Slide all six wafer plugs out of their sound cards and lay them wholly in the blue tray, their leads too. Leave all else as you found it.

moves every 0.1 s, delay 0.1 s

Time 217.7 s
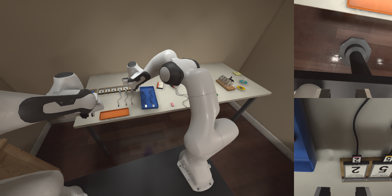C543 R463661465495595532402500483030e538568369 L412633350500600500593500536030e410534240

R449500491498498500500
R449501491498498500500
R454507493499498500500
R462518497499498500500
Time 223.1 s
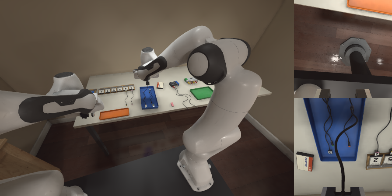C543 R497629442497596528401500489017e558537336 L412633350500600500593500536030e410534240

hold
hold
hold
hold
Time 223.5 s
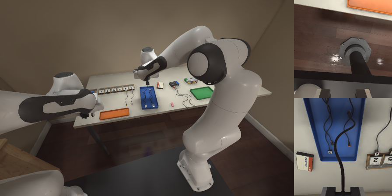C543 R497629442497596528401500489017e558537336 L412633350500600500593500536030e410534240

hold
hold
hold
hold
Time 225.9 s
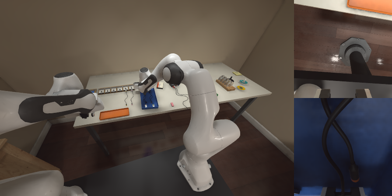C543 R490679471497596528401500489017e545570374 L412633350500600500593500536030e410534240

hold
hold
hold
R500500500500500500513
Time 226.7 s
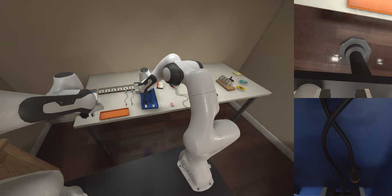C543 R490679471497596528401500489019e545570374 L412633350500600500593500536030e410534240

hold
hold
hold
R500497500
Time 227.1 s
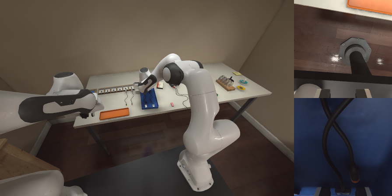C543 R490679471497596528401500489030e545570374 L412633350500600500593500536030e410534240

R500485500
R498473500
R492463499
R483463497499499500500
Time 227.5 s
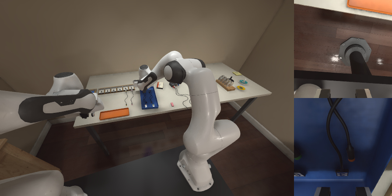C543 R490671471497596528401500489030e546567372 L412633350500600500593500536030e410534240

R467474494497498499500
R455489491495497499500
R448499489494496499500
R448499490495496499500 L500500500
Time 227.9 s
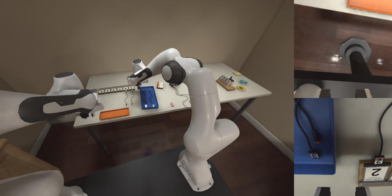C543 R474662468497597522401500485030e543566369 L412633350500600500593500536030e410534240

R447500489496496499500
R449504490496496499500
R456513494496497500500
R466523499497498500500
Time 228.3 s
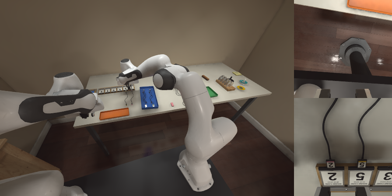C543 R451662464497599515402500479030e532577371 L412633350500600500593500536030e410534240

R481532504
R493534507
R500529506
R500519503
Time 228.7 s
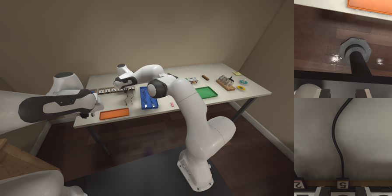C543 R444676465497599513402500478030e525593373 L412633350500600500593500536030e410534240

R499508500
hold
hold
hold
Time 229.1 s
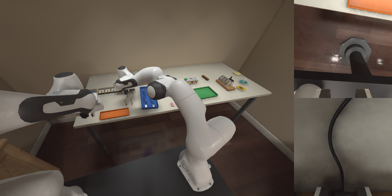C543 R444679465497599513402500478030e524596374 L412633350500600500593500536030e410534240

R500501500500500500470
hold
R500500500
hold
hold
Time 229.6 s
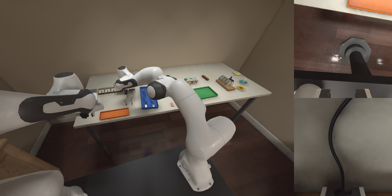C543 R444679465497599513402500478017e524596374 L412633350500600500593500536030e410534240

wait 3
R501500496
R502499491
R503498484
R504494481e509474497
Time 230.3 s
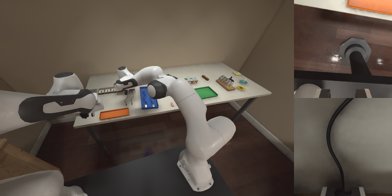C543 R444679464497599514402500478017e525594374 L412633350500600500593500536030e410534240

R505478482
R504460485
R502448485
R503448484
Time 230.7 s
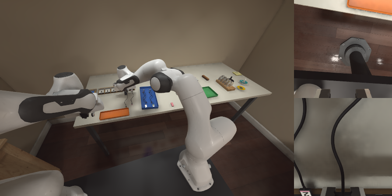C543 R446670456496599514402500478017e529580371 L412633350500600500593500536030e410534240

R505449483
R505449481
R507449480
R512451481
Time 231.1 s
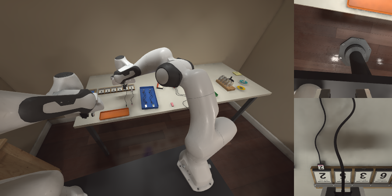C543 R448647448496599514402500478017e534564363 L412633350500600500593500536030e410534240

R526462486499501500500
R540474491499502500500
R550487497499503500500
R553495500499504499500
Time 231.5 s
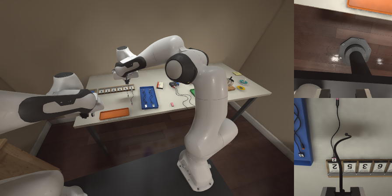C543 R459631442496599514402499480017e543550353 L412633350500600500593500536030e410534240

R555499502499504499500
R555499503499503500500
R554499502500503500500
R551500502500503499500
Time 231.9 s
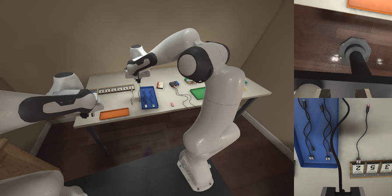C543 R483629442497599514401499484017e553542345 L412633350500600500593500536030e410534240

R541499501500503499500
R528499501
R514500500
R505500500
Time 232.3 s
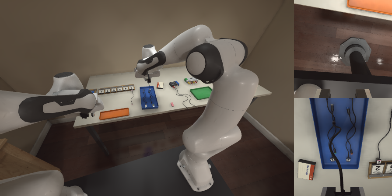C543 R501629443498599514401500488017e558538339 L412633350500600500593500536030e410534240

R500500500
hold
hold
R500500500
